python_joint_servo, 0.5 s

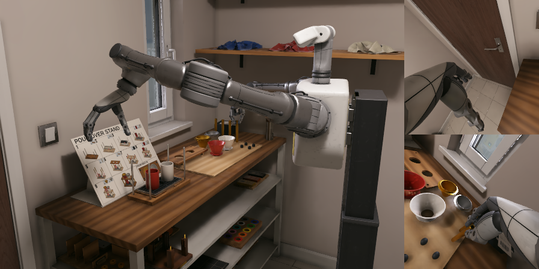R joints 12 86 -14 74 98 -50 -19, 549 -758 1002, 0 0 -100, 100 5 0, 5, tips 17 40 134, 26 61 135, 6 62 135, -11 45 61. L joints 98 77 -81 85 -107 87 -107, 677 407 1230, 0 0 -100, -71 -71 0, 104, tips 9 10 133, 25 -112 135, 7 -113 135, -11 -113 131. Torso joints 782. Base. Camera -7 1433 1564, 32 -91 -27, -94 -33 -1
right.servo_j([0.205, 1.498, -0.245, 1.290, 1.715, -0.878, -0.326])
right.gripper.move(0.005)
right.move_thumb(0.017, 0.040, 0.134)
right.move_index(0.026, 0.061, 0.135)
right.move_middle(0.006, 0.062, 0.135)
right.move_ring(-0.011, 0.045, 0.061)
left.servo_j([1.703, 1.352, -1.418, 1.492, -1.868, 1.511, -1.874])
left.gripper.move(0.104)
left.move_thumb(0.009, 0.010, 0.133)
left.move_index(0.025, -0.112, 0.135)
left.move_middle(0.007, -0.113, 0.135)
left.move_ring(-0.011, -0.113, 0.131)
torso.move(0.782)
base.move(0.000, 0.000, 0.000)

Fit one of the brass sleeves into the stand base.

right.servo_j([0.201, 1.577, -0.218, 1.387, 1.722, -0.909, -0.225])
right.gripper.move(0.000)
right.move_thumb(0.017, 0.054, 0.129)
right.move_index(0.024, 0.054, 0.133)
right.move_middle(0.007, 0.054, 0.131)
right.move_ring(-0.012, 0.047, 0.060)
